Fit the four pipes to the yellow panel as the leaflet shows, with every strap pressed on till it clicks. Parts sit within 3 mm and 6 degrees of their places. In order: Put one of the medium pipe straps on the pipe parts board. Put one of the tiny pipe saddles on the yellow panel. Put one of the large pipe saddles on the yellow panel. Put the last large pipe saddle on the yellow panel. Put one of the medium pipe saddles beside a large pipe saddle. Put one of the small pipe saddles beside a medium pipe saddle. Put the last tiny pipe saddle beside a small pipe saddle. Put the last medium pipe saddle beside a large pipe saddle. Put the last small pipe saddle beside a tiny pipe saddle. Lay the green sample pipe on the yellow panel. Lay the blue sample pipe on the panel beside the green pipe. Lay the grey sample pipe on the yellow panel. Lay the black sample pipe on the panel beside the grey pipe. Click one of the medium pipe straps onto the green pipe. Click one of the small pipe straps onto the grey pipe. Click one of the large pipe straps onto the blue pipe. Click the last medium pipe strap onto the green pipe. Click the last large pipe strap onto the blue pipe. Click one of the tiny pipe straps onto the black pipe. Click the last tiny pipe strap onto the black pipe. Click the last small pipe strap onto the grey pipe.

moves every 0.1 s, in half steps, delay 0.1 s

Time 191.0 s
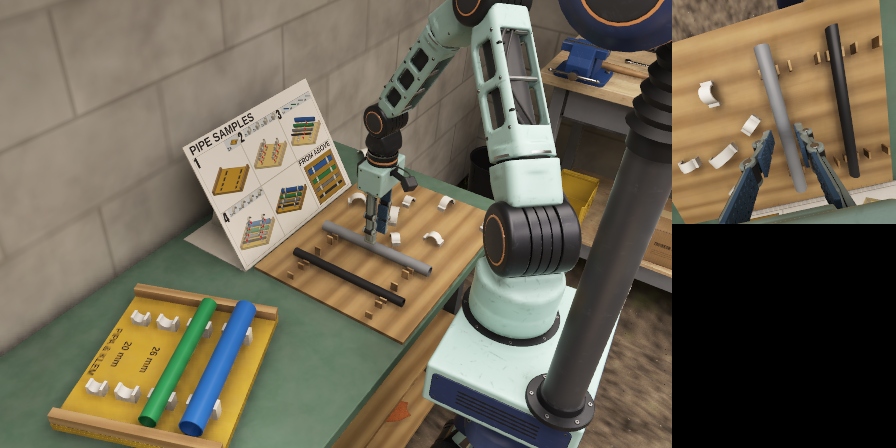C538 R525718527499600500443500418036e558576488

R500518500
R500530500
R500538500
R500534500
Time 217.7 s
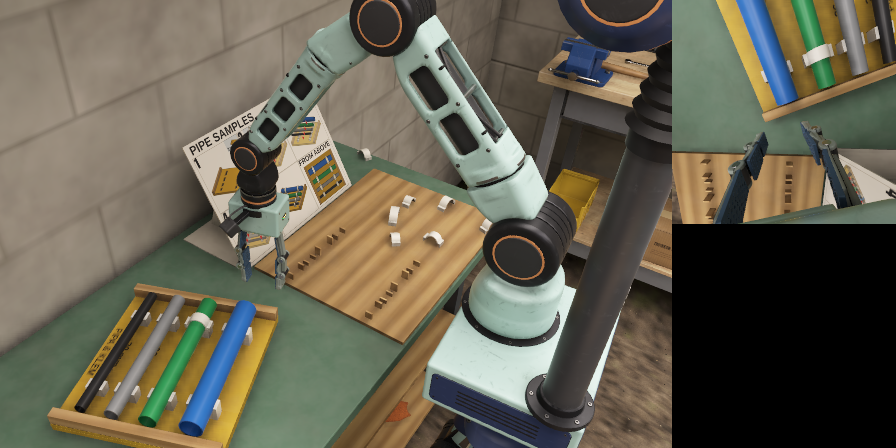C538 R469709480499600499405500531058e520571456

R594500557500510500500
R595500559500508500500
R596500557500508498500
R594500557500510498500
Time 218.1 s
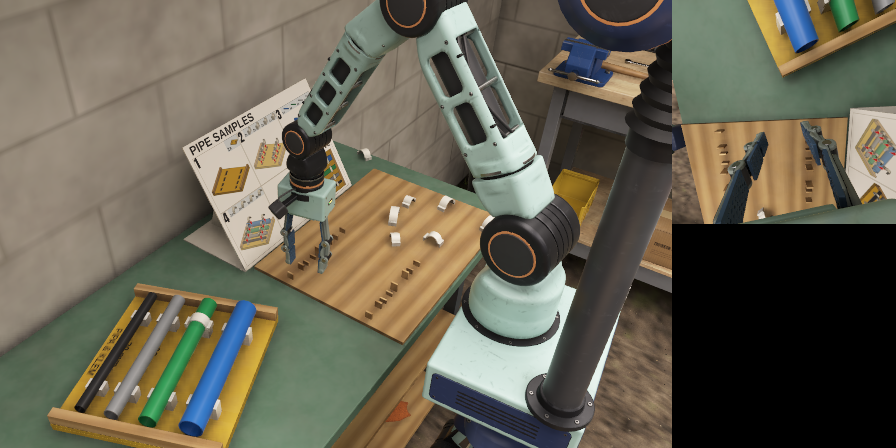C538 R490709493499600499408499538058e530567462

R594500557500510498500
R596500557500508498500e552496529
R598500557500508498500e551498531
R597500559500510500500
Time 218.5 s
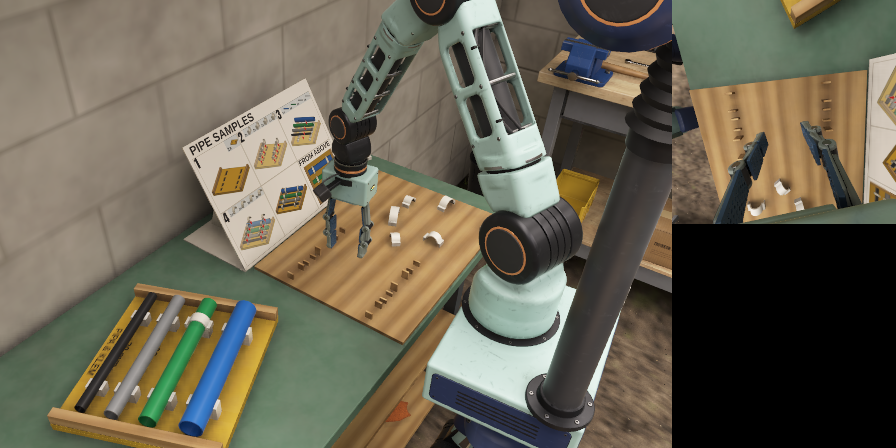C538 R510709506499600499410500544058e540566468

R595500559500510500500
R596500557500510498500
R594500557500510498500
R594502557500508498500
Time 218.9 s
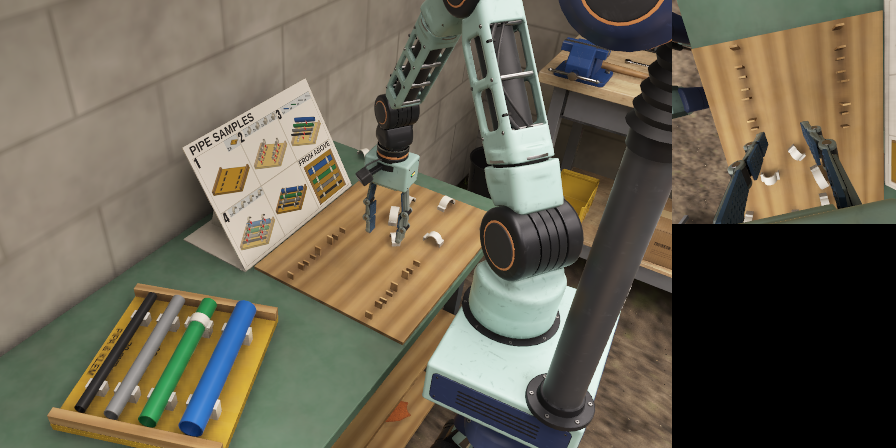C538 R531709520499600499414500551058e551567474

R594508557502508500500
R590518552502508500500
R579526548500508498500
R553536533500506498500
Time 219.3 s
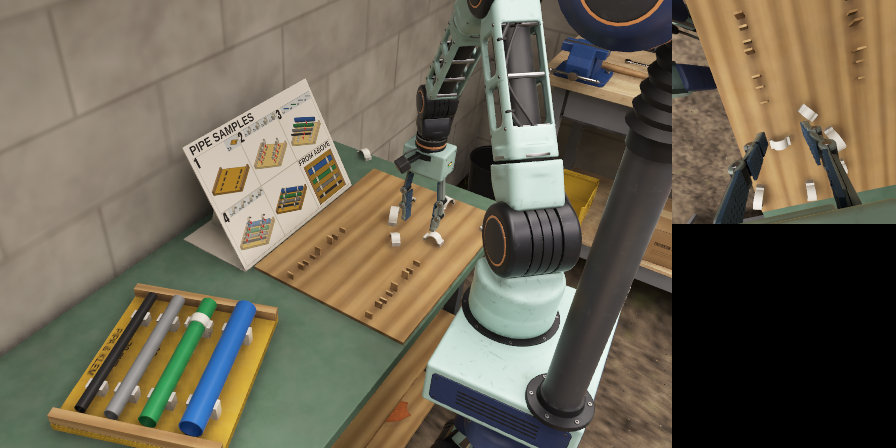C538 R551711532499600500417499556058e561570481

R529538517
R513524506
R502508502
hold
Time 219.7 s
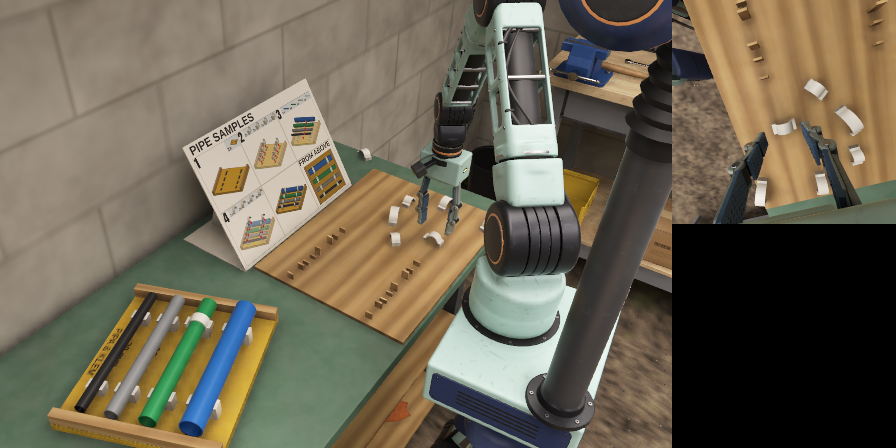C538 R559718537499600499419500558058e564575488

hold
R500514500
R500530500
R500538500
